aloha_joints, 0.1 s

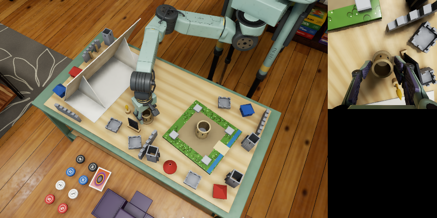R joints 61 100 -85 90 -80 96 -45, 755 -145 59, 0 -1 -100, 97 -26 0, 60. Torso joints 598. Base. Camera 1086 207 985, -38 -29 -88, -61 79 0
[1.063, 1.752, -1.476, 1.567, -1.393, 1.672, -0.791, 0.50, 0.598, 0.000, 0.000, 0.000]

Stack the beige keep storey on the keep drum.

[1.063, 1.752, -1.476, 1.567, -1.393, 1.671, -0.791, 0.28, 0.598, 0.000, 0.000, 0.000]
